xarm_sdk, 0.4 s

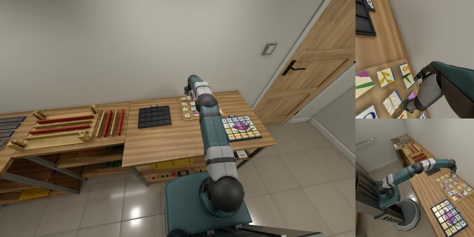R 822 -62 84, -6 -31 -95, 92 35 -17, 40, tips 15 9 124, 15 85 125, 6 43 75. Base. Head -8 51. Camera 15 162 796, 62 -9 -78, -14 -99 0
arm.set_servo_cartesian([821.6, -61.8, 83.9, -169.6, 15.5, 113.8])
arm.set_gripper_position(356)
arm.move_thumb(15.1, 8.8, 124.5)
arm.move_index(15.0, 84.7, 125.3)
arm.move_middle(6.1, 43.2, 74.6)
base.move(0.0, 0.0, 0.0)
head.move(-8.1, 51.0)

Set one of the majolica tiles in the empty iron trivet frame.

arm.set_servo_cartesian([867.4, -63.7, 56.1, -180.1, 23.2, 113.8])
arm.set_gripper_position(355)
arm.move_thumb(15.2, 8.4, 124.5)
arm.move_index(15.1, 84.9, 125.4)
arm.move_middle(6.2, 43.2, 74.7)
